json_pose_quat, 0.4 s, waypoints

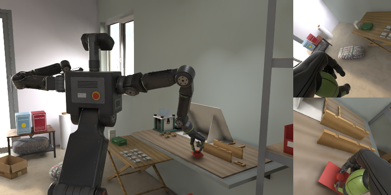R 149 -589 51, 0 1 -100, 34 -94 -1, 7, tips 15 31 125, 16 61 125, 7 44 66, -10 41 59, -22 41 53. L 329 328 353, 0 1 -100, -94 -34 -1, 9, tips 15 -29 124, 15 -64 125, 7 -44 74, -10 -40 66, -22 -39 60. Base. Camera -1302 -624 571, 96 23 -14, 23 -97 0
{"right": {"position": [0.149, -0.589, 0.051], "rotation": [0.006, -0.985, -0.174, -0.002], "gripper": 0.007, "thumb": [0.015, 0.031, 0.125], "index": [0.016, 0.061, 0.125], "middle": [0.007, 0.044, 0.066], "ring": [-0.010, 0.041, 0.059], "little": [-0.022, 0.041, 0.053]}, "left": {"position": [0.329, 0.328, 0.353], "rotation": [0.004, -0.817, 0.576, 0.000], "gripper": 0.009, "thumb": [0.015, -0.029, 0.124], "index": [0.015, -0.064, 0.125], "middle": [0.007, -0.044, 0.074], "ring": [-0.010, -0.040, 0.066], "little": [-0.022, -0.039, 0.060]}, "base": [0.000, 0.000, 0.000]}

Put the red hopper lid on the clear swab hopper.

{"right": {"position": [0.202, -0.572, 0.124], "rotation": [0.005, -0.978, -0.209, -0.002], "gripper": 0.000, "thumb": [0.016, 0.038, 0.123], "index": [0.016, 0.055, 0.124], "middle": [0.006, 0.044, 0.066], "little": [-0.021, 0.041, 0.053]}, "left": {"position": [0.328, 0.329, 0.353], "rotation": [0.003, -0.817, 0.576, 0.000], "thumb": [0.015, -0.030, 0.124], "little": [-0.022, -0.040, 0.059]}}
